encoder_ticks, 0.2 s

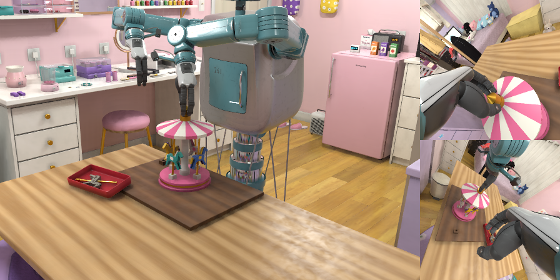R joints 110 39 -90 108 92 -58 14, 492 -65 287, 0 0 -100, 54 84 0, 45, tips 15 17 124, 23 77 126, 7 77 125. L joints 117 28 -108 102 77 -104 133, 524 195 243, 0 0 -100, -46 -89 0, 24, tips 15 -24 124, 24 -63 125, 7 -64 126. Torso joints 272. Base. Camera 1352 1146 587, -66 -67 -33, -72 70 2
3295,2494,1027,3277,3090,1387,2209,45,15,17,124,23,77,126,7,77,125,3381,2365,818,3210,2925,869,3557,24,15,-24,124,24,-63,125,7,-64,126,272,0,0,2048

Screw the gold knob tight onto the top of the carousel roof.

3291,2494,1025,3276,3088,1390,2207,45,16,16,124,23,78,125,7,77,125,3389,2361,802,3211,2931,883,3562,21,15,-26,124,23,-60,125,7,-63,124,274,0,0,2048
